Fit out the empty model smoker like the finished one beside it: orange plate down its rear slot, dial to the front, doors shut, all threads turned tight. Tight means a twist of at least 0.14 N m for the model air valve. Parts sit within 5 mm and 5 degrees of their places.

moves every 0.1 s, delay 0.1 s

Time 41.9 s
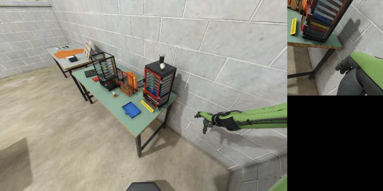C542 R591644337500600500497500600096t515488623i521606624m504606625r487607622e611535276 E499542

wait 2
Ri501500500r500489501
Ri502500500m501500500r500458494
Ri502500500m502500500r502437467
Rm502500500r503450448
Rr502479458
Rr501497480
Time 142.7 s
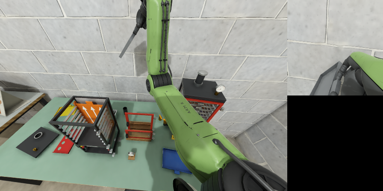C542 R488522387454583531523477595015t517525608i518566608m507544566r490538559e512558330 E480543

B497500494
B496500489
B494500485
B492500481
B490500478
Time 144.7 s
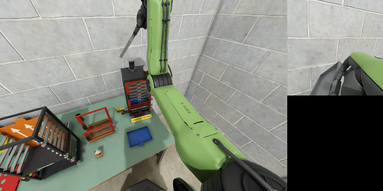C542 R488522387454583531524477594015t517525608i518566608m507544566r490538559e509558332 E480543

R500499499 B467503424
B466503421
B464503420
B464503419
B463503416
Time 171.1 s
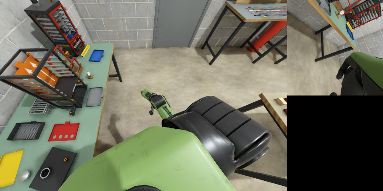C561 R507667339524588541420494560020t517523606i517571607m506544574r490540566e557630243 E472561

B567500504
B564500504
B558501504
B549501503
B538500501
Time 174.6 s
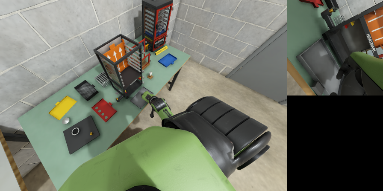C561 R507670335524588541419495559020t517523606i517571607m506544574r490540566e556629242 E472561

R500516501
R500515500
R499515499
R499515499
R499514499
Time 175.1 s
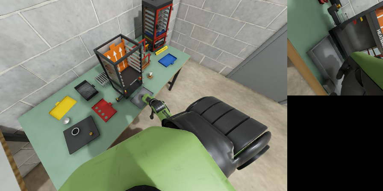C561 R507678335523588541419494559020t517523606i517571607m506544574r490540566e555629241 E472561

R500508499500500500500
hold
R500500500
hold
Rt500504500i500496500
Ri500495500
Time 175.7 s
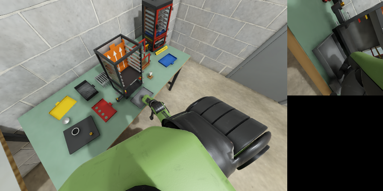C561 R507681335523588541419494559020t517523606i517571607m506544574r490540566e555629241 E472561

R501500500t500504500
Ri500495500
Rt500502500i500495500
Rt500502500
Rt500503500i500495500
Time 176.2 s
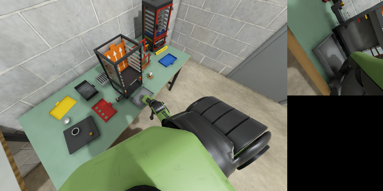C561 R507681335523588541419494559011t517528606i518563607m506544574r490540566e555629241 E472561

Rt500503500i500498500
Rt500503500i500501500
Rt500501499i500498499
Rt501507497i502491496m500500498r500500498
Rt502513494i503485493m500500497r500500497
Rm500500497r500500497
R499501500t501514493i502486492m500500497r500500497
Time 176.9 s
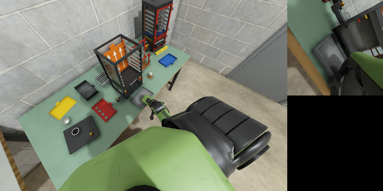C561 R507681335523588541419494559006t518531606i519560607m506544572r490540565e555629241 E472561

R499501500t501515492i502485491m500500497r500500497
Rm500500497r500500497
Rm500500497r500500497
Rr500498498
hold
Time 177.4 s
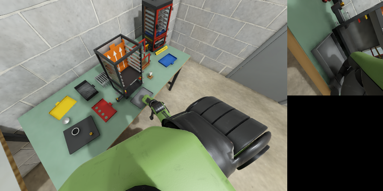C561 R507681334523588541419494559006t517532606i518561608m506544567r490540559e555629241 E472561

Rm500500499
hold
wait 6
R503493498
R505485496
R506480496
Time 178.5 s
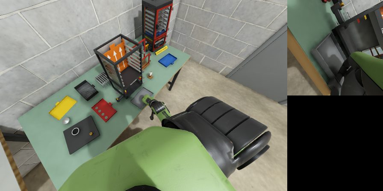C561 R508679334523588541419494559005t517532606i518561608m506544566r490538559e555629240 E472561

R504482496
R502488498
R501494499
R501498500500500500500
R500499500
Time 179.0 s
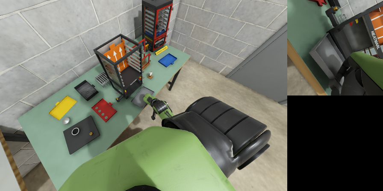C561 R510673332523588541419494559005t516532606i518561608m506544566r490538559e559628239 E472561

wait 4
R499500500
hold
hold
hold
B500500498
B500500492
B500500488
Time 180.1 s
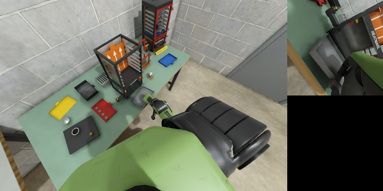C561 R510673333524588541419494559005t516532606i518561608m506544566r490538559e559628240 E472561

B500500490
hold
hold
hold
R492500504501501503500
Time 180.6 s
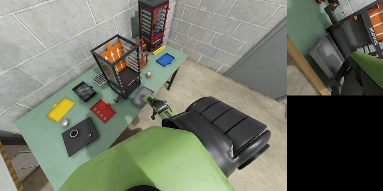C561 R510673333523588541419494559005t516532606i518561608m506544566r490538559e559628240 E472561

R484500509502501505500
R480500511503501505500
R482500509502501505500
R489499505
R494499502501500502500
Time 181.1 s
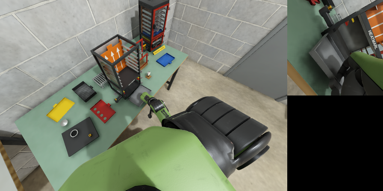C561 R503674337519588543421488560005t516532606i518561608m506544566r490538559e553630241 E472561

hold
hold
R500499499
hold
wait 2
R500500500
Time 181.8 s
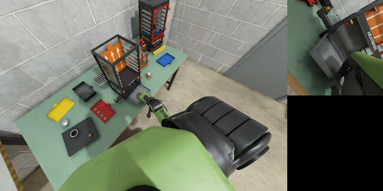C561 R501674337517588543421486560005t516532606i518561608m506544566r490538559e551630241 E472561

R499500501500500501500
R498499502
R497499502
R497500502
R498500503
R500499503
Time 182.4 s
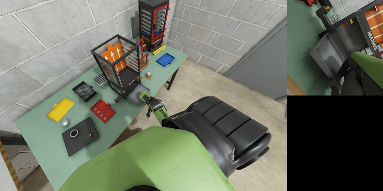C561 R501674338517588543421486560005t516532606i518561608m506544566r490538559e550631242 E472561

R500499503
R499500503
R498500503
R497499503
R497499503500500501500
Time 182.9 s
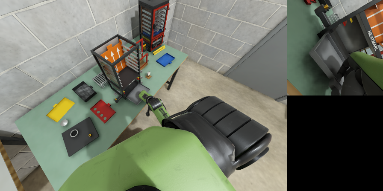C561 R500674340517588543421486560005t516532606i518561608m506544566r490538559e550631244 E472561

R497499503
R497500502
R497500502
hold
R499499501
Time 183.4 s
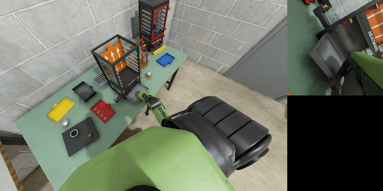C561 R498674341517588543422485560005t516532606i518561608m506544566r490538559e548632245 E472561

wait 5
R501500500
hold
hold
R501499500
hold
R500499501
R497499502499502502500
R493499502497503503500
R492499503496504504500
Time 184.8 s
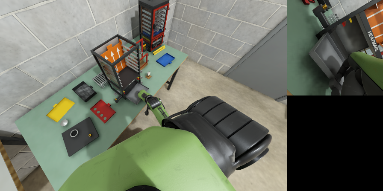C561 R498674341517589543422485561005t515532606i518561608m506544566r490538559e547632245 E472561

R491500504496504504500
R488500507497503503500
R485500510497502503500
R482499513497502503500
R481500514497502503500
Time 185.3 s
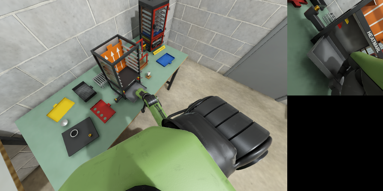C561 R492674344514592536426485566005t516532606i518561608m506544566r490538559e541633249 E472561

R482500514497501502500
R482500514498501502500
R483499514498500502500
R485499512
R490499508
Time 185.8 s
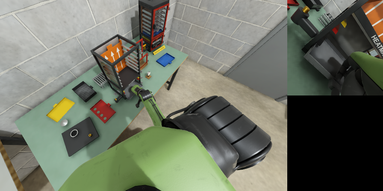C561 R483674351511594532428485568005t516532606i518561608m506544566r490538559e533634257 E472561

hold
hold
hold
Rt501507496i501492495
Rt500499500i500499500
R500500500t500498500i500501500
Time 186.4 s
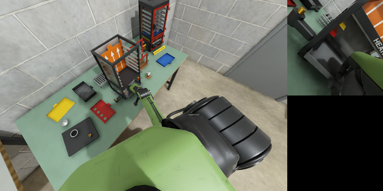C561 R481674353510594531428485567005t516532606i518561608m506544566r490538559e530634259 E472561

Rt500497501i500503500
Rt500496500i500504500
hold
Rt501499500i500503500m500500503r500501503
Rt501500500m500500505r500501505
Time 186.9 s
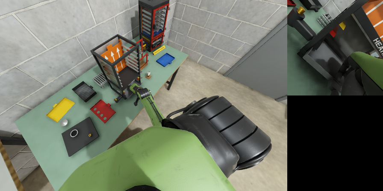C561 R481674353510594532428485568012t516528607i518565608m506544566r490538559e530634259 E472561

Rm500500506
Rt501500500m500500505r500501504
Ri499499500
Rm500500502r500501502
hold
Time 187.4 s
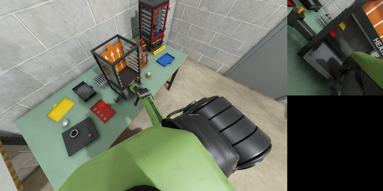C561 R481674353510594532428485568013t517528607i518566608m506544573r490540565e530634259 E472561

R499498500
R499493500i500500499
R500489500
R501488500
R501491500
hold
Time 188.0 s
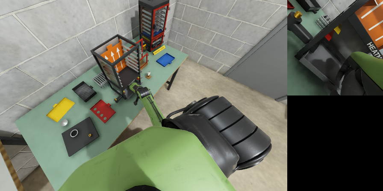C561 R481670353510594531428485568012t517528607i517566607m506544574r490540566e530634260 E472561

hold
hold
R503502498502502503500t500505499i500495500
R507503495504504506500
R511504492506506510500t500504500
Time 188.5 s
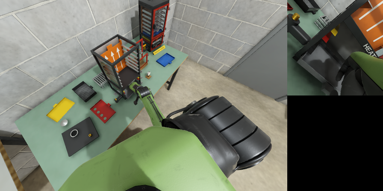C561 R481669353509594532429484568011t517529607i517565608m506544574r490540566e531634259 E472561

R513502490507507512500t500502500i500495500
R514501488508507514500
R514499487508506514500t500502500i500495500
R512499488507504513500t500503500i500495500
R508500491507503512500i500495500
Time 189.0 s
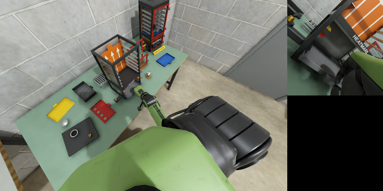C561 R487670348494590543442461572002t517534606i518558608m507544574r490540566e542633247 E472561

R504503496507502510500t501503500i501495500
R500507500507501508500t500503500
R499508501506501507500t500503500
R498508501506501508500t500504500
R499507500507500508500t500504500
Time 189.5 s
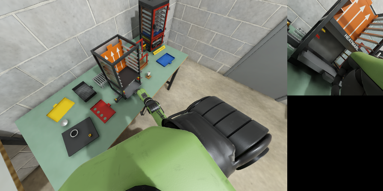C561 R488672346480582554453444568000t517538607i519552608m507544574r490540566e546632243 E472561

R500507499507500507500t500505500
R499507500506500507500t500502498i500497498m500500499r500500499
R497506502506500507500m500500497r500500497
R494505504506500507500
R493505505505500506500t501502499m500500497r500500497
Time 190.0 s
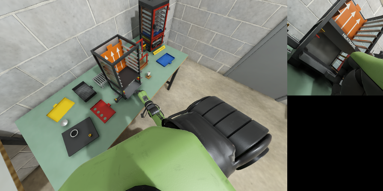C561 R487675347470572563462431561000t517540606i519552608m507544573r490540565e546632243 E472561

R488503509503501504500m500500497r500501498
R483501514r500501498
R481500515
R483501514
R485501512
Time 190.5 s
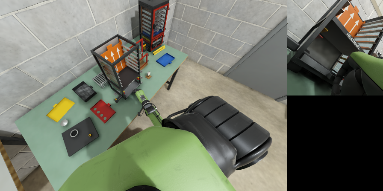C561 R480676352467567567467426558000t518540606i519551608m507544569r490541561e539633249 E472561

R487500511500500500500t500502499
R491500506
Rt500502499
R495502503499500500500i501500500
hold
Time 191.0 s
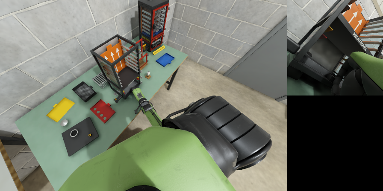C561 R475676356467566567467425558000t517539606i520550607m507544569r490541561e534634253 E472561

R497502501t500502499
R505503495i500501500
R514502489
R520500484
R521497483500499500500
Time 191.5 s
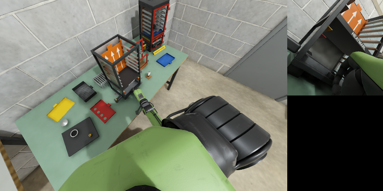C561 R479676353466567566467426558000t517539606i520552607m507544569r490541561e537634250 E472561

R514498489i500498500
hold
hold
hold
hold
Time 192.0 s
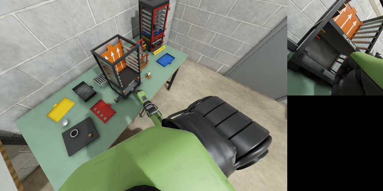C561 R484675349466567566467426558000t517539606i520551608m507544569r490541561e543633246 E472561

Rt501498503i499504506m500499504
Rt501486514i498522517m499501521
R499500500t499466519i499540518m498525548r500499502
Rt498456513i503544509m499551550r500499504
Rt497462503i505529500m501559531r500499505
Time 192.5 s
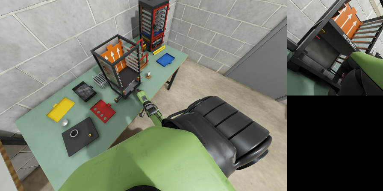C561 R484675349466566566467425558018t518527620i518574625m505545595r490541561e542633246 E472561

Ri505512498
Rt498464495i503506498m501518499
Rt498460493m500506499
Rt498456491
R503512497498500498500t498453488
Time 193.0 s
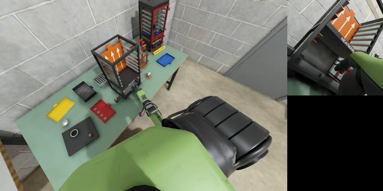C561 R483672350465565567468424557073t517517626i524603625m506606625r490540566e542633247 E472561

Rt498452486
Rt499451483
Rt496451482 E493490
Rt499450479 E477464
Rt500450478 E456432
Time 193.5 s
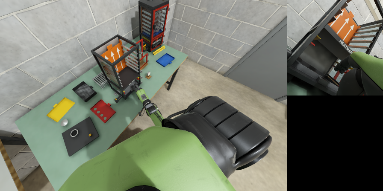C561 R482670351464564568468423556082t515508627i524603625m506606625r490540566e542633247 E472561

E440407
Rt501451478 E436402
R505522496 E448421
Rt502451478
hold
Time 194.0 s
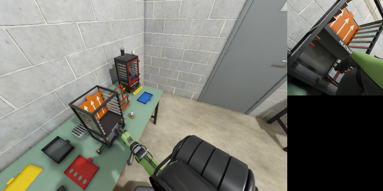C538 R452678338448564556455423545083t516507627i524604625m506606625r490540566e537641253 E457538

hold
Rt503450478
Rt503451479
hold
hold
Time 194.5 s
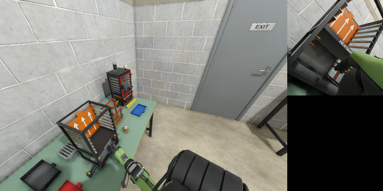C533 R446680335445564554452423543083t516507627i524604625m506606625r490540566e536642255 E454534

Rt503451479
Rt504451479
Rt504450478
R505522497t502465489i500498500m500497500
R509519504498500498500t499490496i500489500m500489500
R515514514500499499500t499495497i500490500m500487500
R521503529503497501500t496497497i500492499m500488500
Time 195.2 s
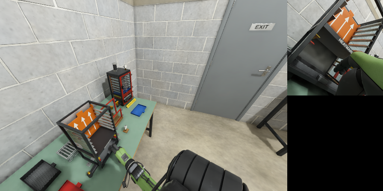C533 R448681336445565552451424544070t521513626i524595627m506599625r490540566e536642256 E454534

R524489541506496503500t493501499i500491499m500488500
R526479544507495504500t495505500i500488500m500488500
R525472542506495504500t499510500i500488500m500488500
R523468540506494504500t500509500i500488500m500488500
R521466539505494504500t500508500i500488500m500488500
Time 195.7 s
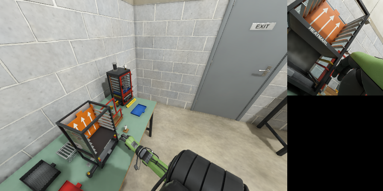C533 R461672354438558553453418533047t515518624i524579625m506580625r490540566e549639272 E454534

R520465538505493504500t500502500i500498500m500498500
R520463536505493503500t500498500i500499500m500499500
R519460534504492502500t500501500i500498500m500498500
R517457532504492502500t501514497i499491498m500491498r500501498
R516455530503492501500t500503500i500497500m500496500r500501500
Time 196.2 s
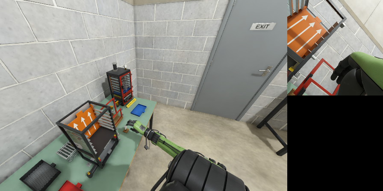C533 R471652373428550548454414520034t515522624i524571625m506571625r490540566e561628293 E454534

R515454528503491501500t501509498i500495499m500496499r500500499
R515452525503491500500t499495501i501502501m500502501r500500501
R514451523503491499500
R512449520502491498500r500500501
R511448517501491498500
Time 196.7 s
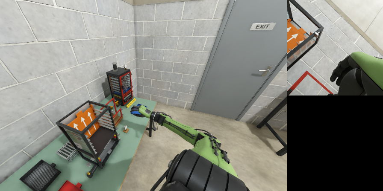C533 R478628386421548539451413508028t515526624i524568625m506569625r490541566e570610311 E454534

R510446514501491497500
R510445512501491497500
R508444509500491496500
R507444506500491495500
R506443503500492494500
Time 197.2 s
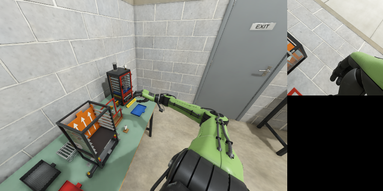C533 R483600392419553526445416499029t515525624i524569625m506569625r490541566e575586323 E454534

R505443500499492493500
R504443497499492492500
R503443494499493491500
R502444491498494491500
R501444488498495490500
